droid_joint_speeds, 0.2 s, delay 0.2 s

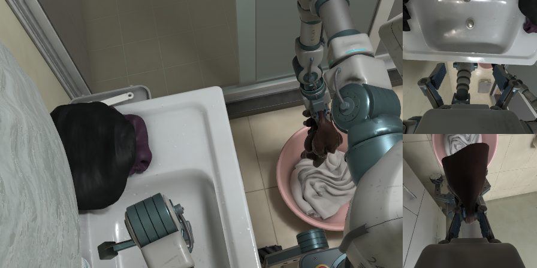R joints 46 93 -127 109 -88 15 -89, 12 -451 575, -19 30 -93, -98 -1 20, 13. L joints 121 8 -88 83 -66 98 -103, 450 -52 1098, 0 0 -100, 0 -100 0, 96. Torso joints 285. Camera 352 185 2164, 0 -39 -92, -98 19 -8

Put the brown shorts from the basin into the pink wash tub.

[-1.00, -0.30, 0.77, -0.18, -2.23, -0.14, 2.25, 0.92, 0.00, 0.00, 0.00, 0.00, 0.00, 0.00, 0.00, 0.00, 0.000]
